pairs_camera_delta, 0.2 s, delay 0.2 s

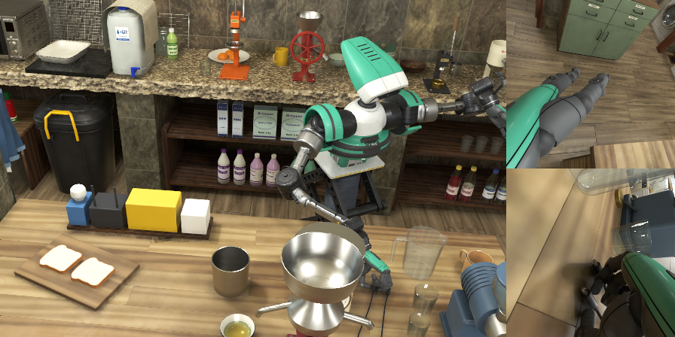R 389 399 1649, -17 98 2, 95 17 -24, 10, tips 17 29 106, 18 64 107, 7 44 74, -10 40 66, -21 39 60. L 913 -104 1847, -22 91 -35, -93 -30 -20, 48, tips 69 -87 87, 34 -144 97, 5 -157 98, -23 -148 94, -49 -123 83. Base. Camera 1209, 3 -84 -54

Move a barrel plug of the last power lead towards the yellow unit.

R: position x=+1 y=+2 z=+1 rotation rx=+0.1 ry=-0.1 rz=+0.1 grip=-1 thumb thumb_x=+0 thumb_y=+2 thumb_z=+1 index index_x=-1 index_y=-1 index_z=+1 middle middle_x=+0 middle_y=+0 middle_z=+0 ring ring_x=+0 ring_y=+0 ring_z=+0 little little_x=+0 little_y=+0 little_z=+0 | L: position x=+0 y=+0 z=-1 rotation rx=+0.1 ry=+0.0 rz=-0.1 index index_x=+0 index_y=-2 index_z=-3 little little_x=+0 little_y=-1 little_z=-1 | base forward=+0 left=+0 turn_left=+0.0
